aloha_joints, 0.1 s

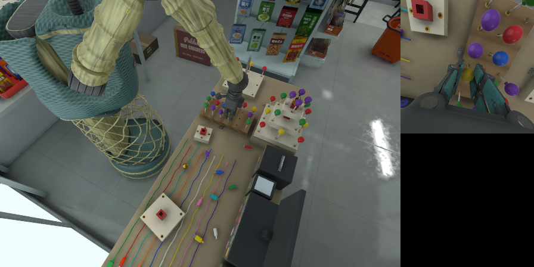R joints 144 13 3 114 -25 -32 47, 674 -283 919, 1 -1 -100, 53 85 0, 24. Torso joints 603. Base. Camera 456 -845 1704, 6 51 -86, 100 -9 2
[2.518, 0.231, 0.045, 1.995, -0.429, -0.550, 0.824, 0.21, 0.603, 0.000, 0.000, 0.000]

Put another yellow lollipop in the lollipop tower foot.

[2.524, 0.233, 0.045, 1.995, -0.428, -0.557, 0.822, 0.18, 0.603, 0.000, 0.000, 0.000]
